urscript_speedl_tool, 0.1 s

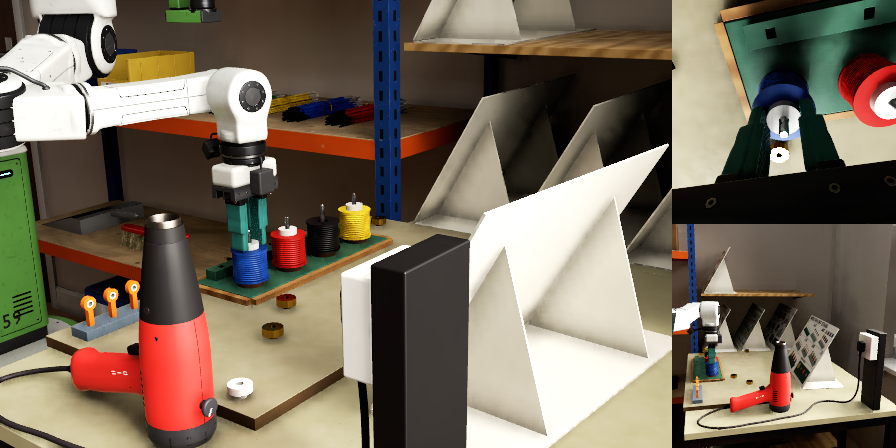R -146 385 1249, 0 100 0, 62 0 79, 29. Base. Camera 484, -1 28 96, 100 3 0

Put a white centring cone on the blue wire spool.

speedl(in_tool([0.000, 0.000, 0.000, 0.00, 0.00, 0.00]), a=5)
rq_move(147)
set_base([0.000, 0.000, 0.00])
